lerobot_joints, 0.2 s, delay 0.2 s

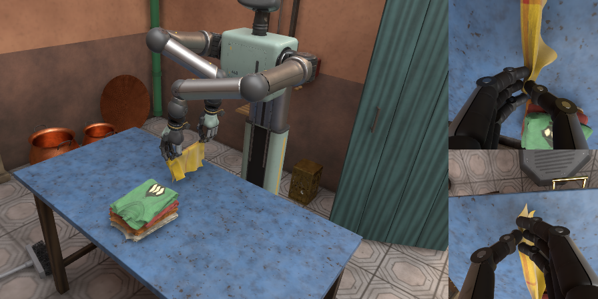R joints 103 6 -117 136 -72 -1 126, 284 -94 948, 0 -20 -98, 1 98 -20, 0, tips 0 -10 145, 23 -1 144, 0 7 148, -23 -2 146. L joints 91 5 -102 85 -67 4 81, 506 -88 950, -1 -19 -98, -1 98 -19, 0, tips 0 11 145, 23 -1 146, 0 -7 148, -23 2 145. Torso joints 804. Base. Camera 1414 865 1716, -70 -52 -48, -62 78 6
{"right_j1.pos": 103.3, "right_j2.pos": 5.7, "right_j3.pos": -116.7, "right_j4.pos": 135.5, "right_j5.pos": -72.2, "right_j6.pos": -1.1, "right_j7.pos": 126.1, "right_grip.pos": 0, "right_thumb_x.pos": 0.0, "right_thumb_y.pos": -10.1, "right_thumb_z.pos": 145.4, "right_index_x.pos": 23.0, "right_index_y.pos": -0.5, "right_index_z.pos": 144.5, "right_middle_x.pos": 0.0, "right_middle_y.pos": 7.0, "right_middle_z.pos": 148.3, "right_ring_x.pos": -23.0, "right_ring_y.pos": -2.3, "right_ring_z.pos": 145.8, "left_j1.pos": 90.7, "left_j2.pos": 5.1, "left_j3.pos": -102.5, "left_j4.pos": 85.0, "left_j5.pos": -66.7, "left_j6.pos": 3.9, "left_j7.pos": 80.9, "left_grip.pos": 0, "left_thumb_x.pos": 0.0, "left_thumb_y.pos": 10.5, "left_thumb_z.pos": 144.7, "left_index_x.pos": 23.0, "left_index_y.pos": -1.1, "left_index_z.pos": 145.5, "left_middle_x.pos": 0.0, "left_middle_y.pos": -7.2, "left_middle_z.pos": 147.8, "left_ring_x.pos": -23.0, "left_ring_y.pos": 1.7, "left_ring_z.pos": 144.6, "t1.pos": 803.7, "forward.pos": 0.0, "left.pos": 0.0, "turn_left.pos": 0.0}

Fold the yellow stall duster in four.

{"right_j1.pos": 103.2, "right_j2.pos": 5.7, "right_j3.pos": -117.2, "right_j4.pos": 135.9, "right_j5.pos": -72.3, "right_j6.pos": -1.4, "right_j7.pos": 126.3, "right_grip.pos": 0, "right_thumb_x.pos": 0.0, "right_thumb_y.pos": 1.3, "right_thumb_z.pos": 140.3, "right_index_x.pos": 23.0, "right_index_y.pos": -0.9, "right_index_z.pos": 144.3, "right_middle_x.pos": 0.0, "right_middle_y.pos": -4.1, "right_middle_z.pos": 143.7, "right_ring_x.pos": -23.0, "right_ring_y.pos": -5.4, "right_ring_z.pos": 144.3, "left_j1.pos": 90.4, "left_j2.pos": 4.4, "left_j3.pos": -102.5, "left_j4.pos": 84.2, "left_j5.pos": -66.3, "left_j6.pos": 3.8, "left_j7.pos": 80.8, "left_grip.pos": 0, "left_thumb_x.pos": 0.0, "left_thumb_y.pos": 0.4, "left_thumb_z.pos": 140.3, "left_index_x.pos": 23.0, "left_index_y.pos": 0.9, "left_index_z.pos": 144.3, "left_middle_x.pos": 0.0, "left_middle_y.pos": 2.8, "left_middle_z.pos": 144.6, "left_ring_x.pos": -23.0, "left_ring_y.pos": 2.1, "left_ring_z.pos": 144.4, "t1.pos": 802.7, "forward.pos": 0.0, "left.pos": 0.0, "turn_left.pos": 0.0}
